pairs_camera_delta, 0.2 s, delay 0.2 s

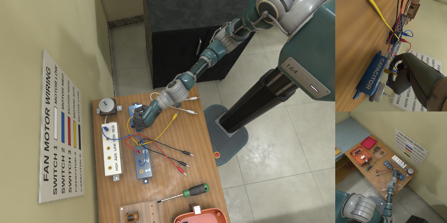R -150 27 838, -93 1 36, -10 95 -30, 0, tips 17 36 106, 23 57 110, 7 45 63, -10 43 56, -22 42 50. Base. Camera 865, 6 -33 -94

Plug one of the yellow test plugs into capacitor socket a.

position x=+1 y=+0 z=+3 rotation rx=+0.1 ry=+0.2 rz=+0.0 grip=+5 thumb thumb_x=-2 thumb_y=-4 thumb_z=+0 index index_x=-5 index_y=+3 index_z=-1 middle middle_x=+0 middle_y=-1 middle_z=+1 ring ring_x=+0 ring_y=+0 ring_z=+0 little little_x=+0 little_y=+0 little_z=+0 | base forward=+0 left=+0 turn_left=+0.0
